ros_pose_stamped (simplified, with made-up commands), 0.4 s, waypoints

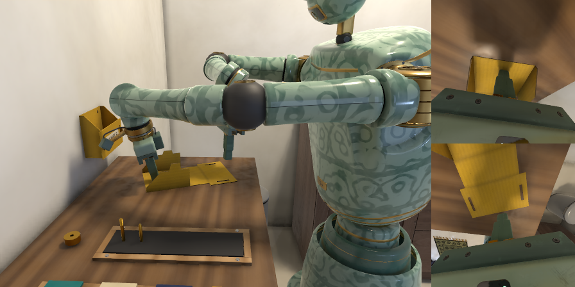R 433 -27 45, 5 1 -100, 20 -98 0, 0. L 632 24 15, -19 -15 -97, 19 -98 11, 0. Base. Camera 547 771 348, -9 -94 -32, -99 10 -1
right_pose: {position: {x: 0.4328, y: -0.0273, z: 0.0449}, orientation: {x: -0.995, y: -0.100, z: -0.027, w: 0.002}}
right_gripper: {position: 0.0000}
left_pose: {position: {x: 0.6324, y: 0.0238, z: 0.0155}, orientation: {x: 0.989, y: 0.088, z: -0.102, w: 0.064}}
left_gripper: {position: 0.0000}
base: {forward: 0.0000, left: 0.0000, turn_left: 0.000}

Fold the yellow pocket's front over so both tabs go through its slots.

right_pose: {position: {x: 0.4208, y: -0.0306, z: 0.0075}, orientation: {x: -0.995, y: -0.100, z: 0.024, w: -0.006}}
left_pose: {position: {x: 0.6320, y: 0.0241, z: 0.0059}, orientation: {x: 0.989, y: 0.088, z: -0.105, w: 0.064}}
left_gripper: {position: 0.0001}
